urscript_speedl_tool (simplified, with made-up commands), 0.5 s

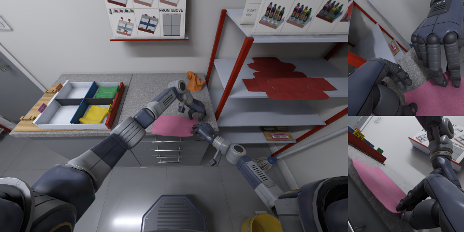R 110 620 369, -45 73 51, -49 -68 54, 0, tips 12 40 125, 23 47 125, 4 52 126, -10 43 56, -22 42 51. L 127 599 449, 1 100 0, -100 1 9, 32, tips 15 -23 124, 24 -70 125, 6 -70 125, -10 -40 66, -21 -39 59. Base. Head 0 52. Camera 635, 0 79 61, 100 0 0

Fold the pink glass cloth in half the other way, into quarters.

right: speedl(in_tool([0.000, 0.000, 0.000, 0.00, 0.00, 0.00]), a=5)
right: rq_move(255)
right: set_thumb([0.000, 0.000, 0.000])
right: set_index([0.000, 0.000, 0.000])
right: set_middle([0.000, 0.000, 0.000])
right: set_ring([0.000, 0.000, 0.000])
right: set_little([0.000, 0.000, 0.000])
left: speedl(in_tool([0.001, -0.008, 0.035, 0.00, 0.00, 0.00]), a=5)
left: rq_move(172)
left: set_thumb([0.000, 0.000, 0.000])
left: set_index([0.000, 0.000, 0.000])
left: set_middle([0.000, 0.000, 0.000])
left: set_ring([0.000, 0.000, 0.000])
left: set_little([0.000, 0.000, 0.000])
set_base([0.000, 0.000, 0.000])
set_head([0.00, 0.00])
